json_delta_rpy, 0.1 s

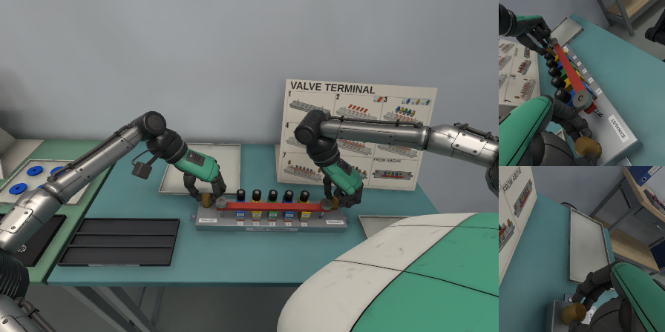R 512 -88 64, -1 0 -100, -40 -92 0, 17, tips 14 31 124, 24 64 125, 6 63 125, -10 43 56, -22 42 51. L 510 248 60, -1 0 -100, 5 100 0, 17, tips 16 -31 124, 24 -63 125, 6 -64 125, -10 -43 56, -22 -42 51. Base. Camera 121 159 535, 73 -3 -68, -1 -100 4

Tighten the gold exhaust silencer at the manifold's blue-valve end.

{"right": {"grip": 0.03}, "left": {"position": {"x": -0.4, "y": -0.1, "z": 0.1}, "rotation": {"roll": 0.1, "pitch": -0.3, "yaw": -0.3}, "grip": 0.02}}
